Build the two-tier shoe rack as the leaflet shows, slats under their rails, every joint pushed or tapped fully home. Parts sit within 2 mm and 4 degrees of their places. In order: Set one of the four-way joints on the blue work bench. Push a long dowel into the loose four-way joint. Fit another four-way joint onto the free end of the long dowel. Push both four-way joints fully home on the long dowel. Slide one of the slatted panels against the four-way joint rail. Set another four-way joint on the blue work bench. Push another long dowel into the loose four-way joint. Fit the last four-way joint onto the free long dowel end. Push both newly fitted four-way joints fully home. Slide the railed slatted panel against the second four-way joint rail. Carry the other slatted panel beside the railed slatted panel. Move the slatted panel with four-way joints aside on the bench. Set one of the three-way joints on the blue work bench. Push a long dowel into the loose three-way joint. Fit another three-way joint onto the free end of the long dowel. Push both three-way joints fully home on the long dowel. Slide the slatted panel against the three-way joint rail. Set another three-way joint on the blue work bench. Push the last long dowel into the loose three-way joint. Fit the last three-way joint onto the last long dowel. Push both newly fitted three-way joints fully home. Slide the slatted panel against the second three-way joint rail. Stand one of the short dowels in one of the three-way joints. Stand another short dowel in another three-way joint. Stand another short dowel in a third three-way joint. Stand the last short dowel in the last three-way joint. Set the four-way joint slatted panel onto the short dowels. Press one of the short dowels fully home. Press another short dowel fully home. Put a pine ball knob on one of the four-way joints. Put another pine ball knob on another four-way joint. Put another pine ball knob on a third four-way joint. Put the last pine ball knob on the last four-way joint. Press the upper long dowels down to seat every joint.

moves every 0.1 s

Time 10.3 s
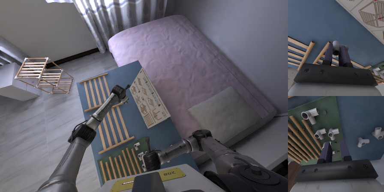C568 R506690217500600500594500534026e585655242 L457699321500600500573500432020e416641252

R465517446500497500500e459516467
R459516451499497500500e454513467
R454515454499497500500e454510462
R453515457
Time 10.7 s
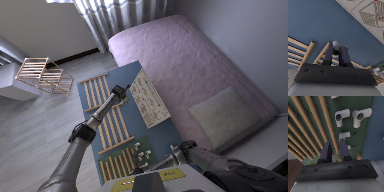C568 R487697197501600500593499538026e566661227 L457699321500600500573500432020e416641252

R457515462500498501500
R463516469500498501500
R476520480500498500500
R488521489
